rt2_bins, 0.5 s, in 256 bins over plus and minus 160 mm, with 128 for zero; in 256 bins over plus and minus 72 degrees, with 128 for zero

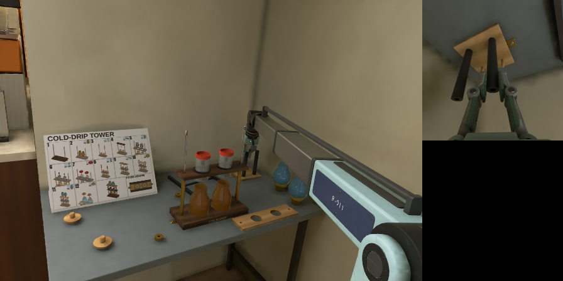R 1053 -460 895, 31 -14 -94, 41 91 0, 18. Camera -78 466 1433, 81 -50 -32, -50 -86 9

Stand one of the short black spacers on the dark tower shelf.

0 125 131 173 128 128 128 254
